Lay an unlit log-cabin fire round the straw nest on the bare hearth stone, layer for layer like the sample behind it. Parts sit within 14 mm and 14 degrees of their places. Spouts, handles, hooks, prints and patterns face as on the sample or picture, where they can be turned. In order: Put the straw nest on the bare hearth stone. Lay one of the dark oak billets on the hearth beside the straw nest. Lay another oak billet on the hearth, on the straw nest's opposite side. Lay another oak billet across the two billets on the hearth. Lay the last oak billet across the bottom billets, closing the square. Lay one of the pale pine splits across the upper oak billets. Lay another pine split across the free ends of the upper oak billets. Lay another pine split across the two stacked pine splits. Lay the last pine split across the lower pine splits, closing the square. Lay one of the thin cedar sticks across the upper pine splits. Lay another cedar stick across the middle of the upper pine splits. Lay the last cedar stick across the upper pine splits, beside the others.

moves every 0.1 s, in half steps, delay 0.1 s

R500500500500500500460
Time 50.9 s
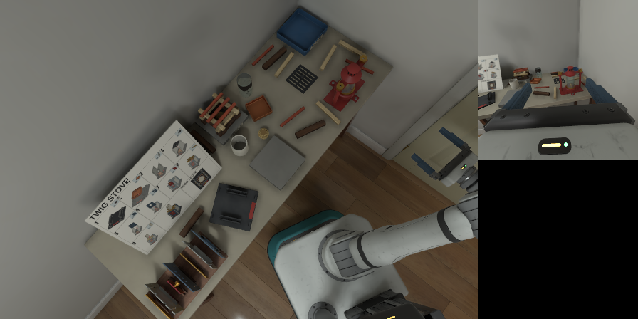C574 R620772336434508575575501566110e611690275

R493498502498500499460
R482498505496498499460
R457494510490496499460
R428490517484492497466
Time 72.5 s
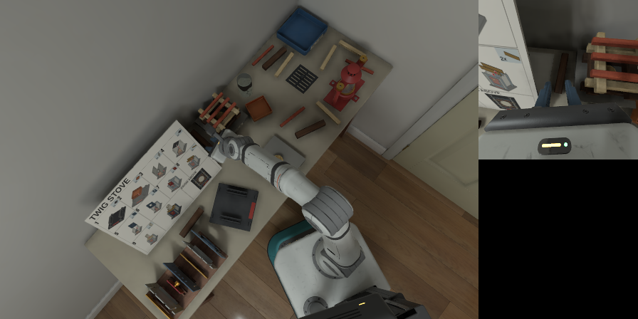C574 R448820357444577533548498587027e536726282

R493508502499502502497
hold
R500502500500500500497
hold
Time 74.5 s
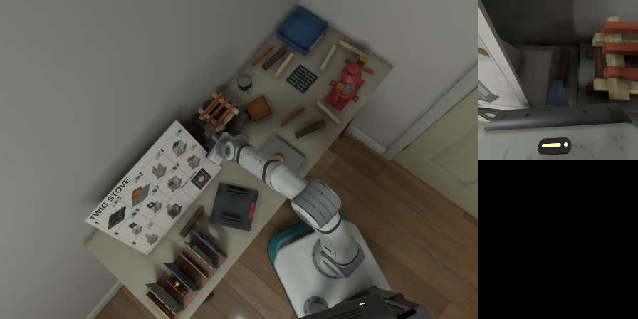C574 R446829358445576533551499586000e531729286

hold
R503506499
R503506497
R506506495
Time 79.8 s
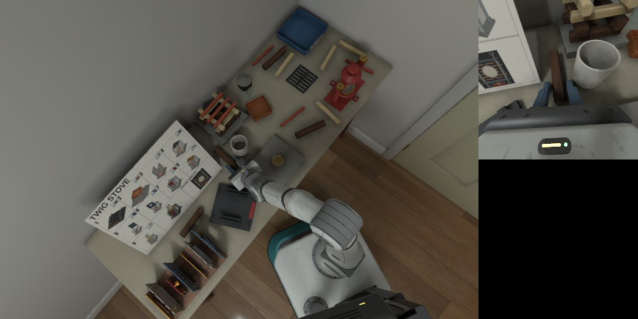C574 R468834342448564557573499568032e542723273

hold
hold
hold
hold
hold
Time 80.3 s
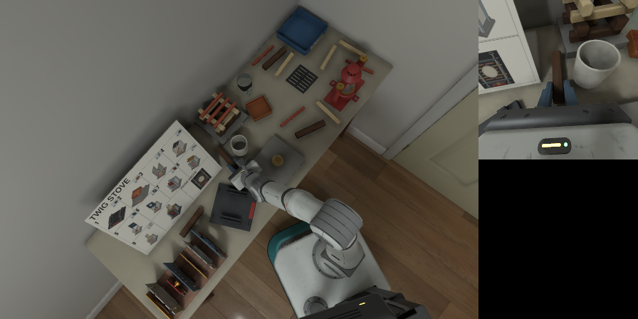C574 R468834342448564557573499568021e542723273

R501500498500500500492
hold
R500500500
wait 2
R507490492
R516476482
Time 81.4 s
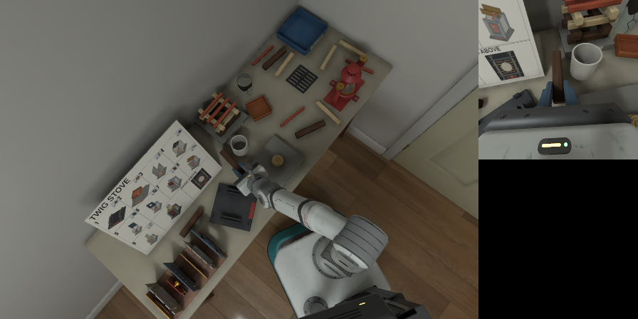C574 R475823334448564557573499568021e554720262

R521450481500504500500
R513462492502508501500
R515478500501518503500
R522490503500530506500
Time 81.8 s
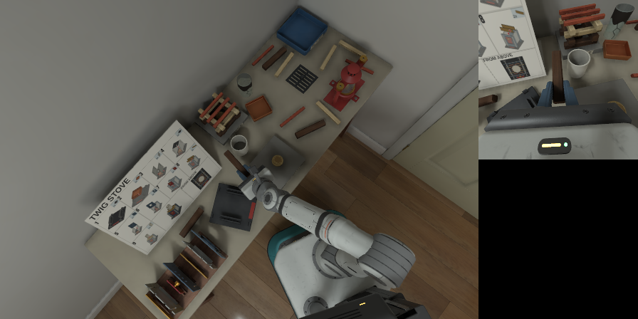C574 R479814330450563560576499565021e567720252

R530498503500536506500
R532500504500538506500
R535502503498538506500
R535502503498540506500
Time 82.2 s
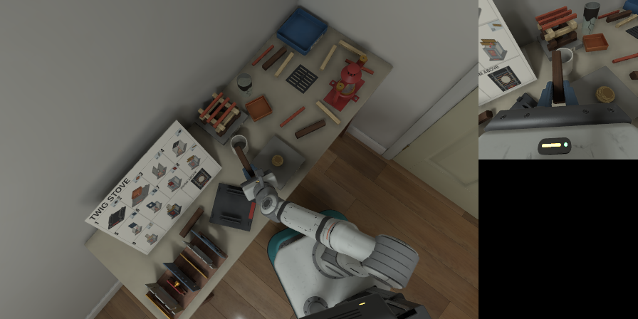C574 R486813331464561571590504543021e569720252

R535500503498540506500
R535500501497538503500
R535500501497538501500
R534500500497540501500
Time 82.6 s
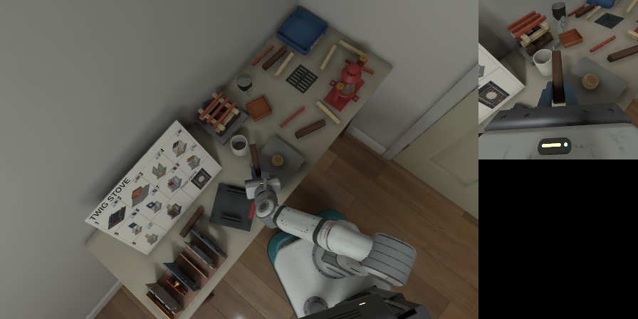C574 R493813331483561577599508515021e569720253

R534500500497540501500
R536500499498540499500
R536500499499540497500
R534502498499540497500
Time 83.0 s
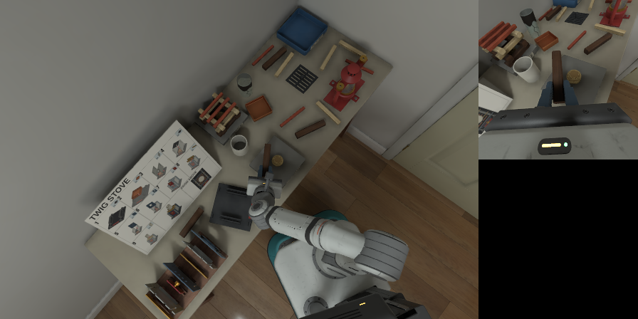C574 R501813331506562578599509485021e565720255

R535500496497538497500
R535500496497538497500
R535500496497540495500
R533502496497538495500
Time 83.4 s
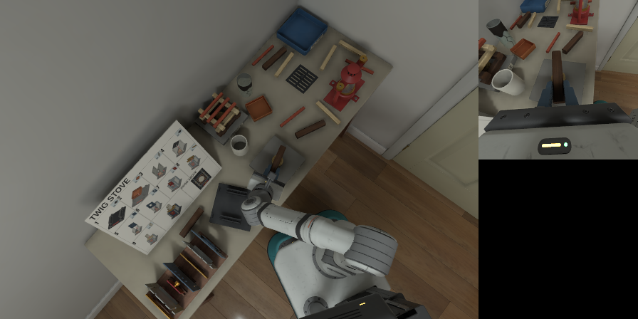C574 R509813331529564571590506457021e559720257

R529510494496534492500
R523518495496528492500
R511532497497518495500
R506538500499508497500
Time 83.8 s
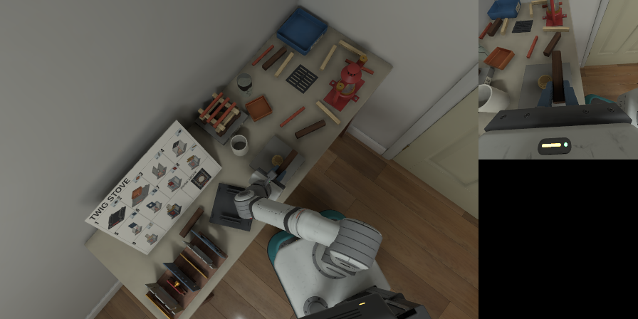C574 R514816330548564561578501437021e551720261

R502530501
R500516500
R500506500
R500502500
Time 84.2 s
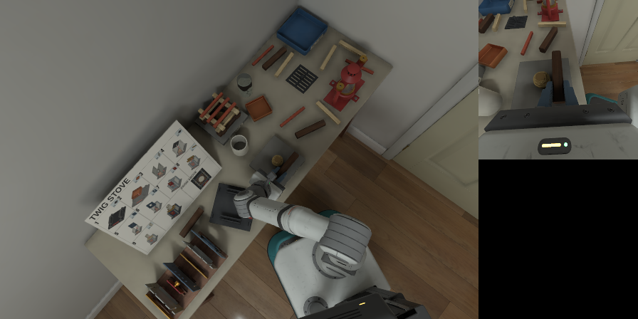C574 R514822330549564559577500436021e546721264

hold
hold
hold
R500510500
R499520502
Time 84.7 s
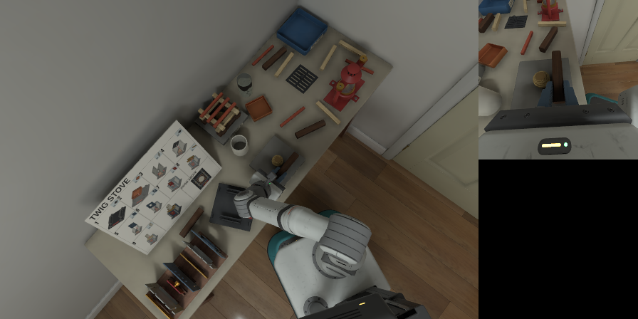C574 R514822330549564559577500436021e546721264

R501526503
R501526503
R500520500
R500510500
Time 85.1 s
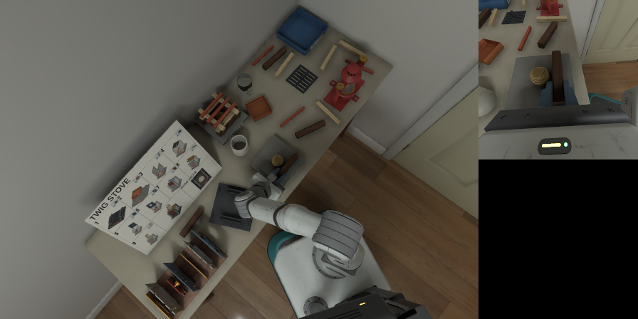C574 R514828330549564559577500436021e542722266

hold
hold
R500500500
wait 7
R500500500500500500510
R500500500500500500509
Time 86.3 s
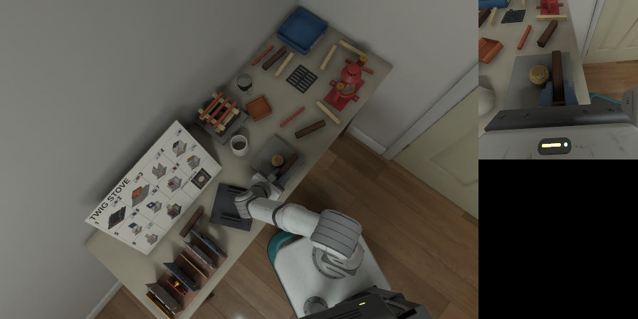C574 R514828330549564559577500436021e541722267

hold
hold
R500498500
R500488500
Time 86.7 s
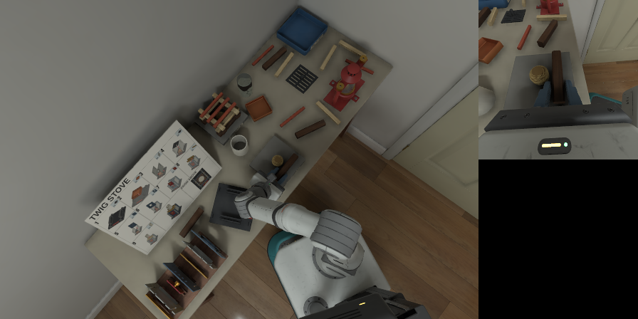C574 R514828330549564559577500436030e541722267

R502476501
R503458503501502504500
R507448511502504507514
R519462531503512505500
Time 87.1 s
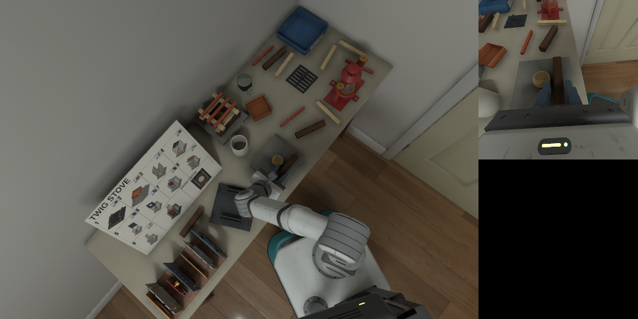C574 R515822331548564559576502435030e545721265

R534482553501520503500
R546496573499526502500
R556498583497528503500
R556504587497528501500
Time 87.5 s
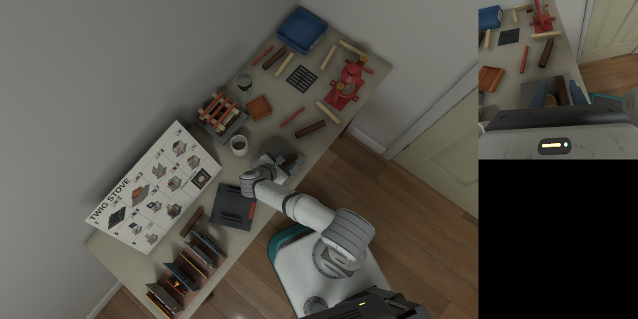C574 R523818343555566551565504424044e548721267

R556508587497526501500
R556512587497524501500
R555512584497522501500
R547514576497516501500
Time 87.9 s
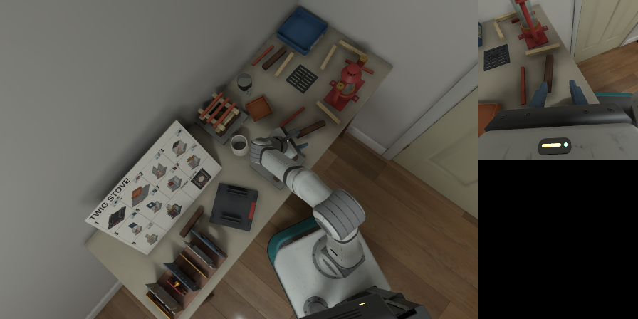C574 R536819362563568538549502413044e544724279

R539512563497510501500
R525508539498506499500
R512504521
R504500508500500500500
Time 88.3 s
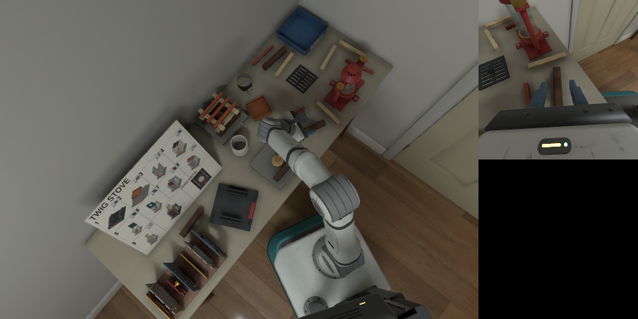C574 R543822373566569531543500410044e542727289

R501500503
hold
hold
R502500501
R507506504
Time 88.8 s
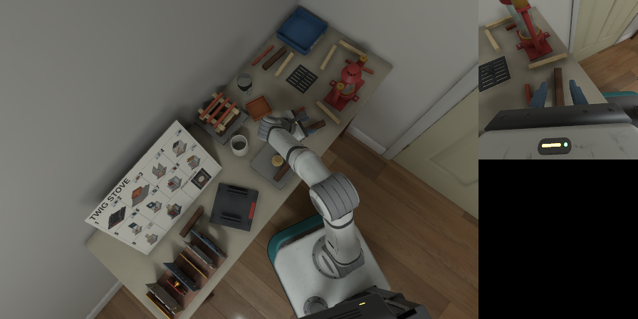C574 R543822374565569532543501410044e542727290

R515516507
R527528513
R538536518500500500492
R540540519
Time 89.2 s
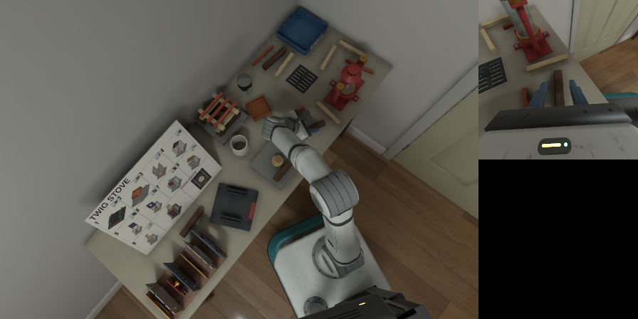C574 R548826376565569532543501410044e543728292

R536536518
R527526513
R520518509
R511510506
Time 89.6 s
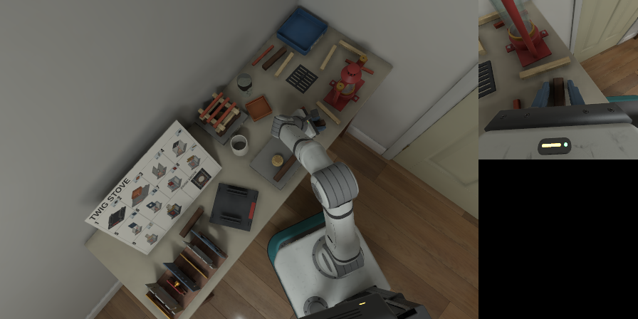C574 R555833379565569531543500410036e544730297

R505504504
hold
hold
R500500500502500501479
hold
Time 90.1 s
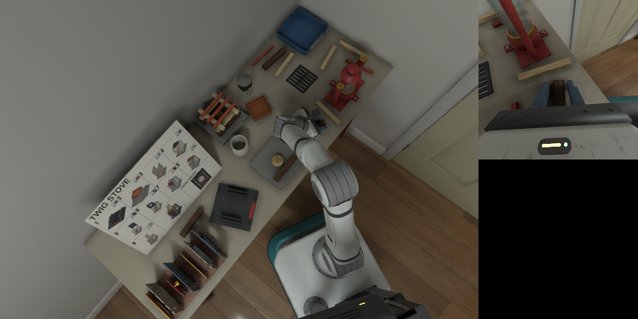C574 R556834380565569532543501410036e544731299

R501500498500500500500
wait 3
R500500500500500500492
hold
hold
R500486500
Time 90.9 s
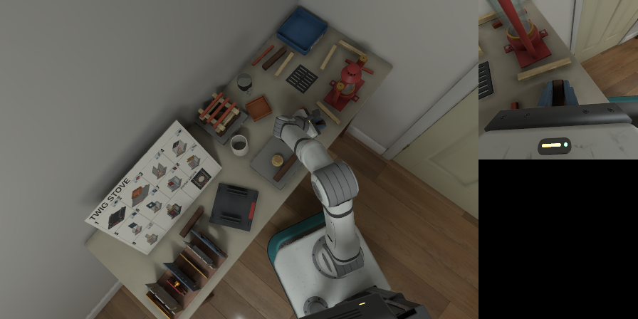C574 R556834380565569532543501410021e544731298

R497470501
R482450505505496504500
R462440507511492506500
R429452505510486503500
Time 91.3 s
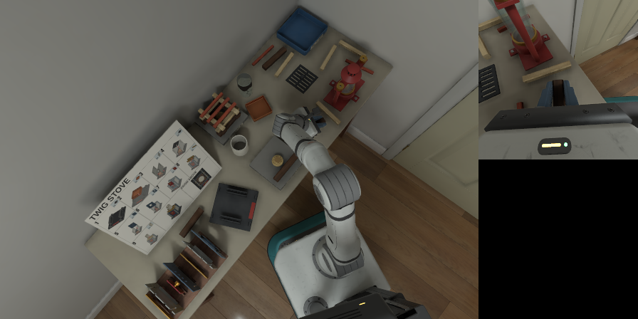C574 R554828380564569533544502410021e545729295

R401476500504480501500
R390494489500476500500
R396498471498474499500
R407500450496474499500
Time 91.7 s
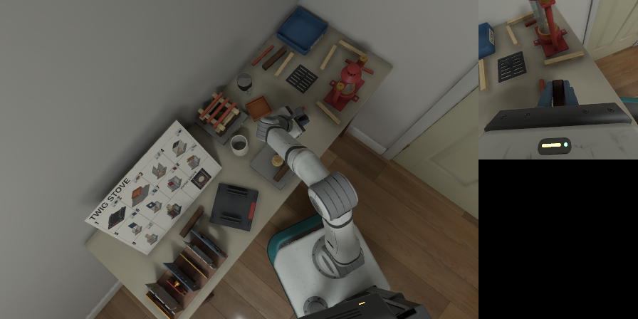C574 R536822380558568544556507417021e541728290

R416500434496474499500
R430500423495474496500
R445500422495476496500
R467502444495484496500
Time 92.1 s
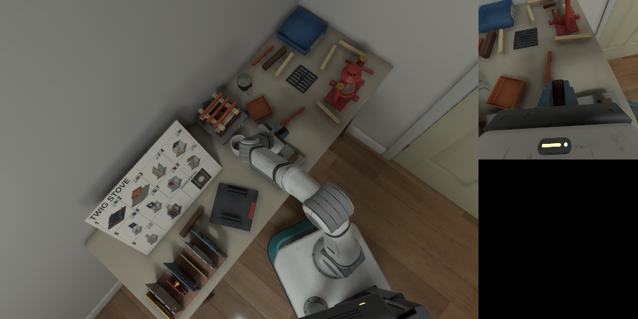C574 R517822367550568553571503429021e538726281

R487500469496492499500
R496502486498496499500
hold
hold
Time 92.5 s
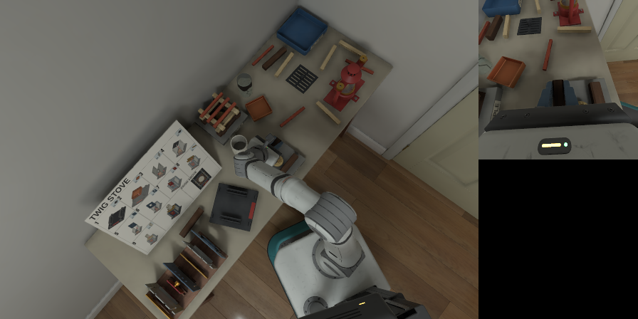C574 R512822358546569556577501436021e539724277

R500498500
hold
hold
R500510500
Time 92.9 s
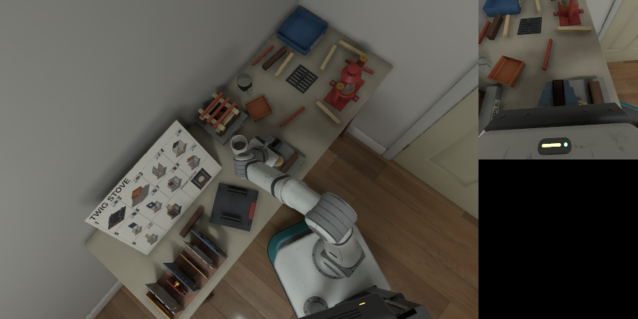C574 R512822358546569556577501436021e539724276

R500520500
R500528500
R500526500
R500520500
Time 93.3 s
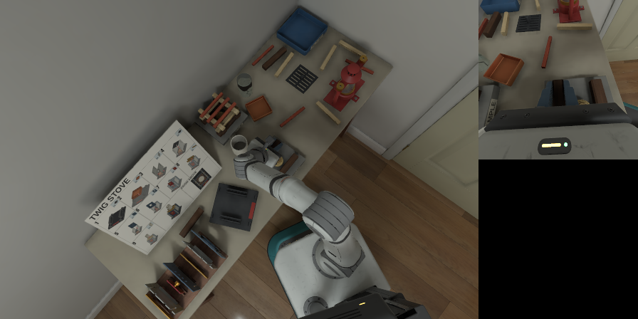C574 R512825358546569556577501436021e537725278

R501510498
hold
R500500500
hold
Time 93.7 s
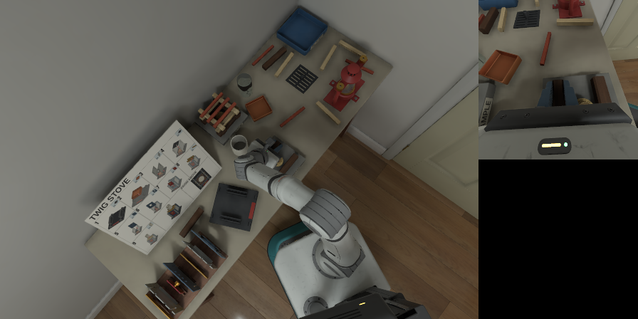C574 R512828358546569556577501436021e536726279

hold
R500500500500500500510
R500500500500500500509
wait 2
R500498500
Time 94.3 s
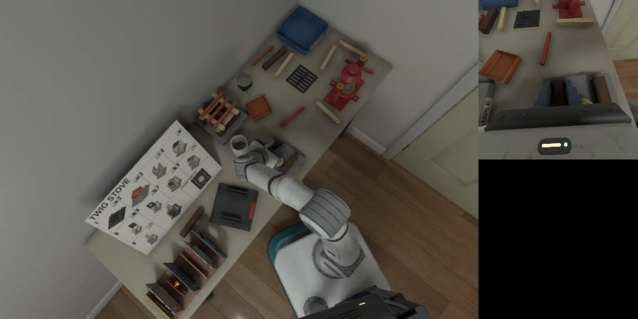C574 R512828358546569556577501436030e536726279

R500488500
R500474500
R503454505501502503500
R506444514503504503503
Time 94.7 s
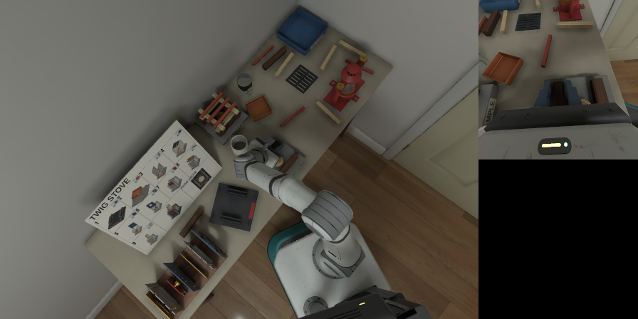C574 R512824358546569556577501436030e537725278

R516460543501510503500
R528482572498516499500
R531498594499518497500
R531500602498518499500
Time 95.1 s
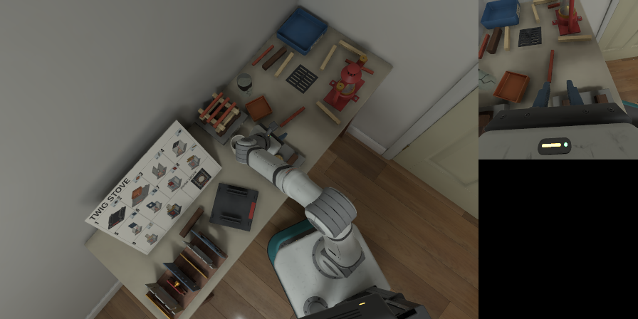C574 R516817369550569552571502429033e539725280

R525500606498516499500
R520500609496512499500
R512500609496508499500
R506500609494506498500
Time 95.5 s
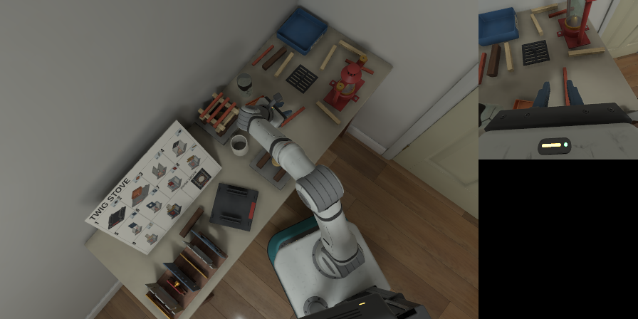C574 R522817392556570544562499422033e534732296

R497502608492500498500
R491502608490496499500
R485504608489494501500
R480506611491492501500
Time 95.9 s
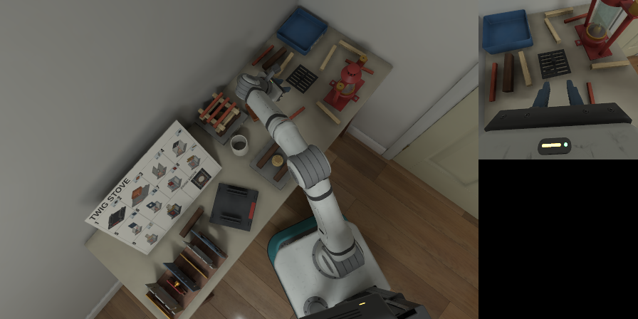C574 R521817415557573538562493422033e530744313

R473510611497490503500
R468514607502490507500
R464514600508492509500
R464512587512494508500
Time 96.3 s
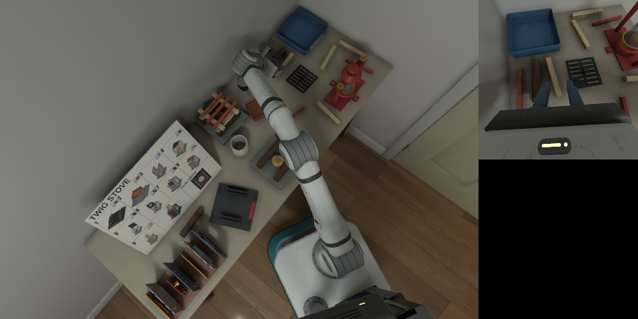C574 R516820439552576539566493425033e525763330

R473508559511494506500
R484504531508496502500
R492498512
hold
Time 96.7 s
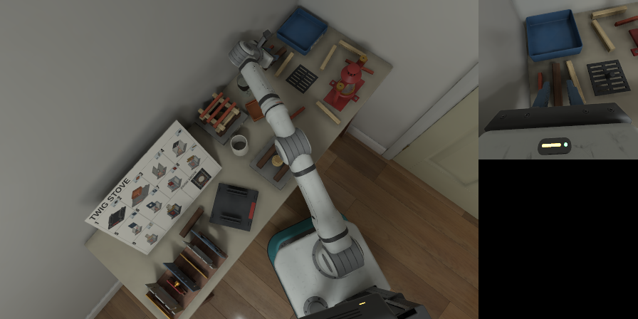C574 R511821449549575545568500427033e522779339

R499500502
hold
hold
hold
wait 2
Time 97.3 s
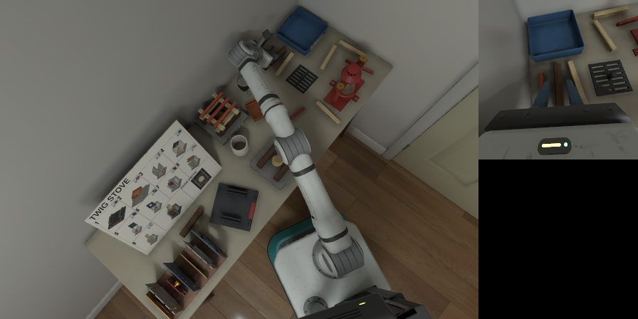C574 R511821450549575546569500427033e522780339

R505506506
R512514510
R521528519
R530538526500500500496
R531542529
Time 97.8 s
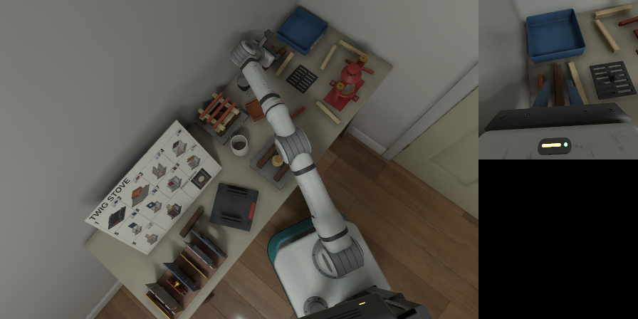C574 R513824452549575546568500427033e523782341

R526534525
R519524519
R515520513
R508510507
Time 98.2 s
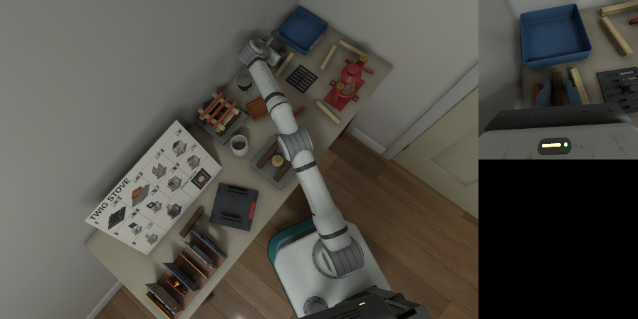C574 R519832457549575545568500427029e525790345

R503504503
hold
hold
R500498500500500500486
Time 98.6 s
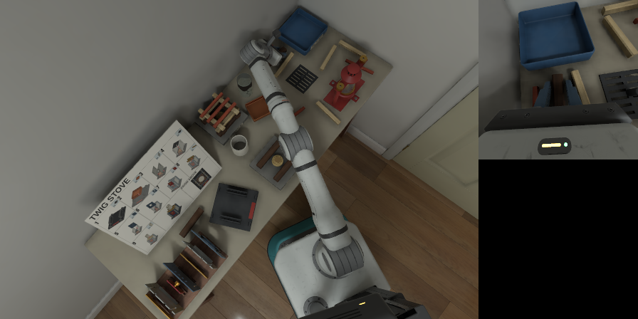C574 R520834459549575546569500427029e526792345

hold
hold
hold
hold
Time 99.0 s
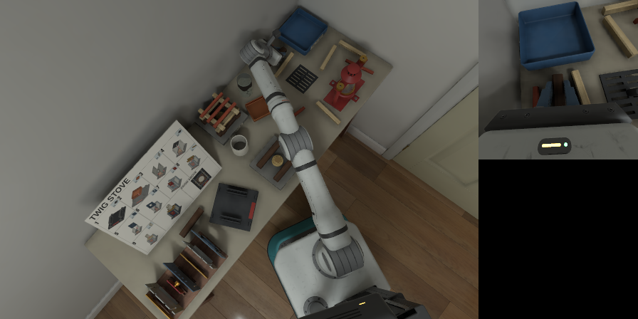C574 R520834459549575546569500427022e526792345

hold
R500498500502500501492
hold
R501500498500500500500
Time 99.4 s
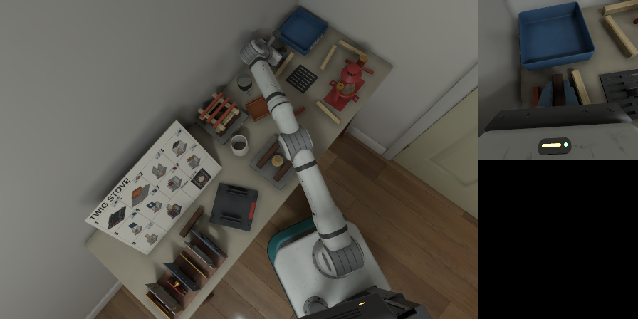C574 R520833459548574546569501427021e526791345

hold
hold
R500486500
R500476500500498500500
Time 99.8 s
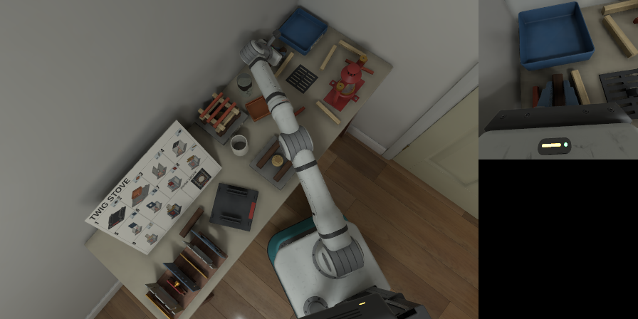C574 R520833458548574546569500427021e526791345

R497472491498492499500
R491474481499486497500
R485470468501476498500
R480470456501468498500
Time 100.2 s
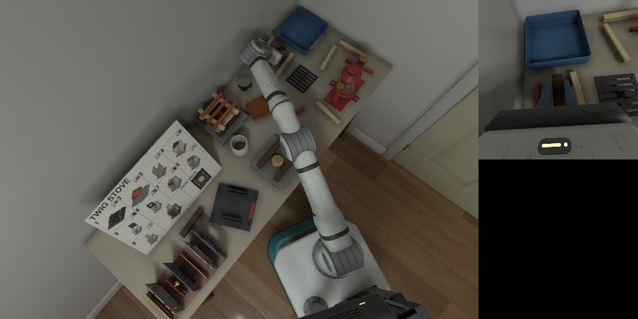C574 R519828456546574549574499433021e526783342

R478466445503464499500
R475470440506464500500
R474472435508464502500
R477474428506464502500
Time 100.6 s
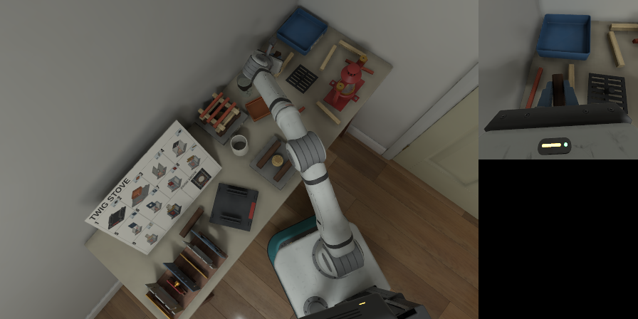C574 R513821445531572562589500455021e530758328

R477476419506464502500
R478480411508464500500
R483486407509464499500
R486492403509466499500
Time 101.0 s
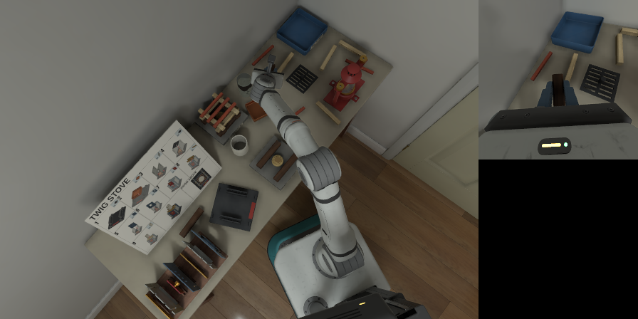C574 R508817427512567573598503481021e536740310

R489496402506464500500
R487498402506464500500
R487496402504464499500
R486496399503464497500
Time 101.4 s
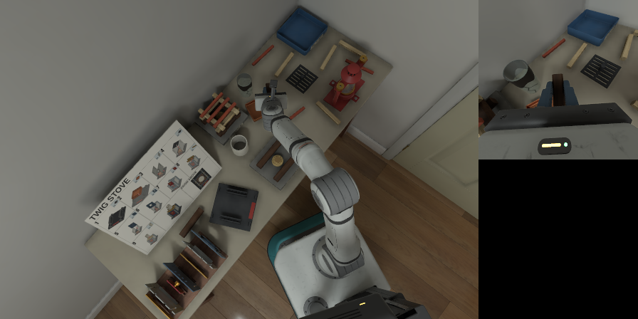C574 R505816406492563577600502508021e543729293

R488494398501462496500
R486492397499462496500
R486492399497462495500
R486492403495464494500
